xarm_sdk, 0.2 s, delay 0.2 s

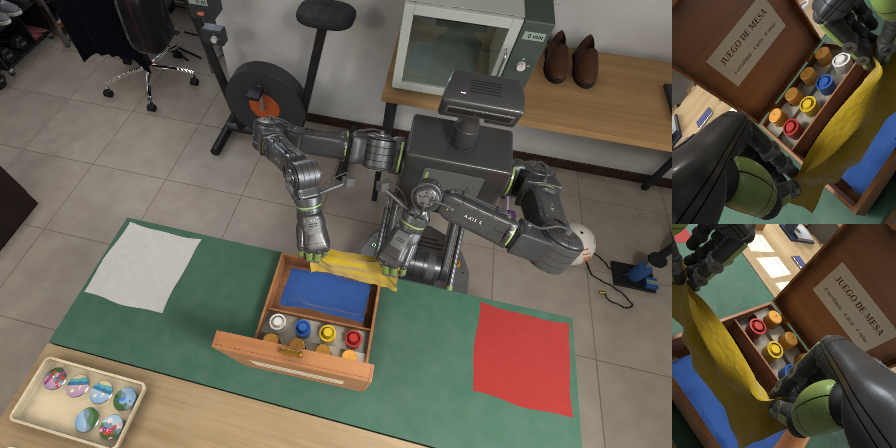R 395 -299 956, 1 0 -100, 90 43 1, 0, tips 15 37 124, 21 48 125, 3 45 124, -13 47 122, -27 49 110. L 385 -132 959, 0 0 -100, -93 36 0, 0, tips 15 -33 124, 21 -47 125, 2 -46 125, -13 -47 122, -28 -49 110. Base. Camera 862 -153 1864, -53 -12 -84, -24 97 1
right.set_servo_cartesian([394.6, -299.1, 955.9, 179.6, 0.1, 115.8])
right.set_gripper_position(0)
right.move_thumb(15.2, 37.2, 124.3)
right.move_index(20.8, 48.4, 125.0)
right.move_middle(2.9, 44.6, 124.2)
right.move_ring(-12.8, 46.8, 122.1)
right.move_little(-27.2, 49.0, 109.5)
left.set_servo_cartesian([385.0, -131.5, 958.5, 180.0, -0.3, -111.0])
left.set_gripper_position(0)
left.move_thumb(14.7, -32.7, 124.2)
left.move_index(20.8, -47.1, 124.6)
left.move_middle(2.5, -46.5, 124.6)
left.move_ring(-12.8, -47.1, 121.8)
left.move_little(-28.0, -49.0, 109.6)
base.move(0.0, 0.0, 0.0)

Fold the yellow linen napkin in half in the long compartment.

right.set_servo_cartesian([381.7, -345.4, 953.5, 179.8, 0.2, 115.7])
right.move_thumb(19.1, 70.9, 107.4)
right.move_index(18.8, 28.7, 115.4)
right.move_middle(4.8, 38.4, 120.3)
right.move_ring(-12.8, 47.2, 122.0)
right.move_little(-27.1, 49.4, 109.5)
left.set_servo_cartesian([371.1, -176.7, 957.1, 180.0, -0.4, -111.0])
left.set_gripper_position(4)
left.move_thumb(19.1, -66.8, 109.0)
left.move_index(18.9, -28.7, 115.4)
left.move_middle(5.5, -38.1, 119.9)
left.move_ring(-12.8, -47.3, 121.8)
left.move_little(-27.9, -49.4, 109.6)
base.move(0.0, 0.1, 0.0)
